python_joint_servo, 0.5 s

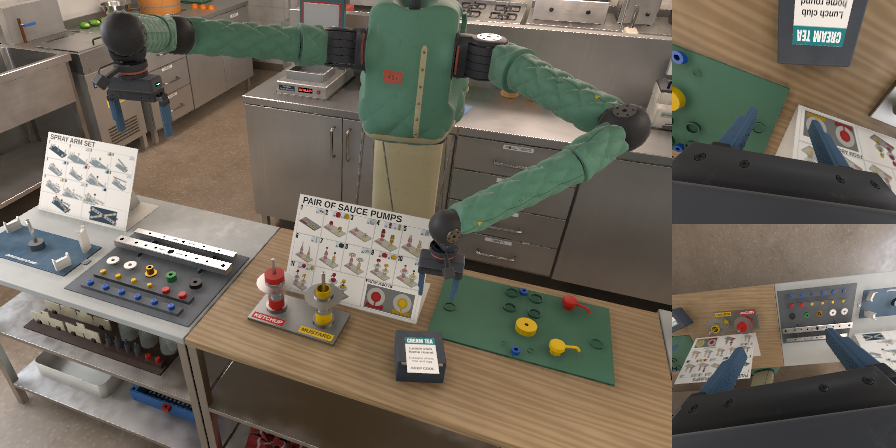R joints 107 56 -92 79 97 -103 23, 863 -517 584, 0 0 -100, 0 -100 0, 110. L joints 87 42 -111 102 83 -67 62, 756 185 149, 0 -1 -100, 0 -100 1, 72. Torso joints 780. Base. Camera 1820 171 1044, -81 -20 -55, -24 97 0
right.servo_j([1.862, 0.983, -1.607, 1.379, 1.686, -1.796, 0.405])
right.gripper.move(0.110)
left.servo_j([1.527, 0.730, -1.946, 1.780, 1.441, -1.170, 1.087])
left.gripper.move(0.072)
torso.move(0.780)
base.move(0.000, 0.000, 0.000)

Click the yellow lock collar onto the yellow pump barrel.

right.servo_j([1.861, 0.983, -1.608, 1.376, 1.686, -1.796, 0.402])
left.servo_j([1.505, 0.906, -1.994, 1.805, 1.403, -1.108, 0.953])
